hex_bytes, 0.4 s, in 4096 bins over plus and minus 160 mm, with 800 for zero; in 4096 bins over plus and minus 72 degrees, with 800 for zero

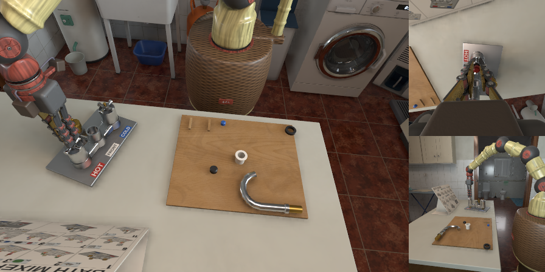R -326 529 382, 1 100 1, -97 1 24, 14. Camera 686, 4 80 60, 100 -5 0

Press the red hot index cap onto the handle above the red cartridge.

7F57FB87F800800800F28
